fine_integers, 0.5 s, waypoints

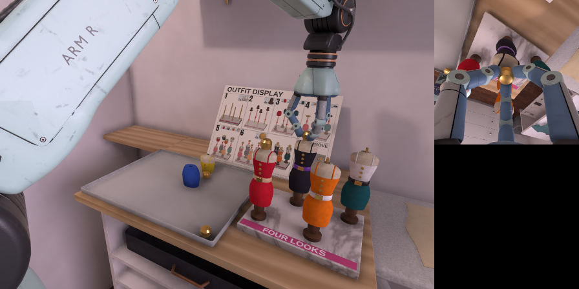R 427 -392 212, -1 1 -100, -38 -93 0, 20, tips 0 -19 146, 15 9 145, -15 7 145. Base. Camera -143 -244 385, 93 11 -36, 13 -99 3
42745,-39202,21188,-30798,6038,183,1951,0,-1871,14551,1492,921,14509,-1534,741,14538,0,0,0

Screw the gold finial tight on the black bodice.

42842,-39189,21161,-23088,21304,137,470,0,-909,14078,314,155,13829,-182,128,13787,3,-10,-2
